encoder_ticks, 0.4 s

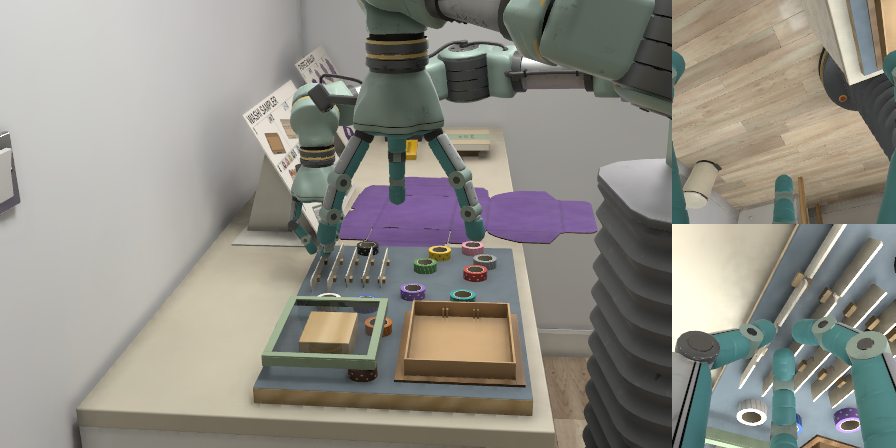R joints 88 31 -98 58 -116 97 4, 631 -278 71, 0 0 -100, -99 11 1, 16, tips 0 -16 147, 14 8 146, -14 8 146. L joints 116 46 -98 90 -116 125 -89, 509 286 309, 0 0 -100, 0 -100 0, 142, tips 0 82 147, 71 -41 147, -71 -41 147. Torso joints 345. Base. Camera 529 1103 578, 5 -95 -32, -100 -4 -4
3047,2399,931,2711,727,3154,2096,16,0,-16,147,14,8,146,-14,8,146,3371,2567,931,3071,730,3474,1032,142,0,82,147,71,-41,147,-71,-41,147,345,0,0,2048

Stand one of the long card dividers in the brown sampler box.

3035,2395,933,2699,727,3140,2086,16,0,-15,146,14,8,146,-14,8,146,3371,2567,931,3071,730,3474,1031,142,0,82,147,71,-41,147,-71,-41,147,345,0,0,2048
